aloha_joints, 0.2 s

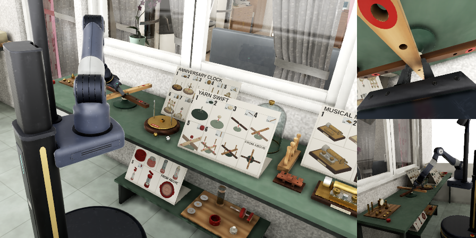R joints -61 64 72 -60 35 -78, 453 476 822, 61 7 -79, -13 99 -1, 29. Torso joints 518. Base. Camera -404 -1089 1529, 58 68 -44, 78 -62 6
[-1.060, 1.118, 1.260, -1.051, 0.609, -1.367, 0.27, 0.518, 0.000, 0.000, 0.000]

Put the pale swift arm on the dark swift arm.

[-1.061, 1.131, 1.259, -1.070, 0.603, -1.346, 0.18, 0.518, 0.000, 0.000, 0.000]
